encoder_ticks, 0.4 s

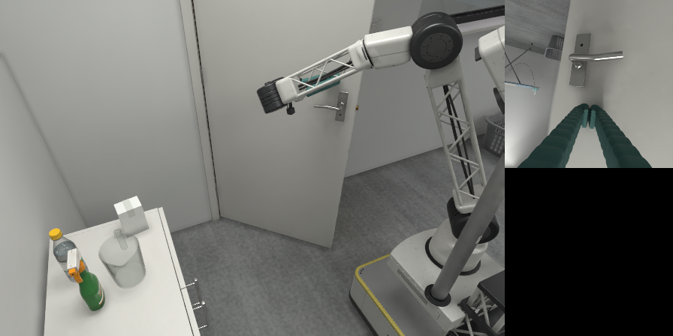R joints -52 22 100 -67 107 127, 707 239 1147, 42 -89 -18, 90 43 0, 0. Torso joints 187. Camera -464 1076 1789, 73 -28 -63, -38 -92 -3
1458,2296,3183,1290,3260,3495,0,187

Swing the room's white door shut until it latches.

1488,2269,3229,1244,3191,3488,0,187
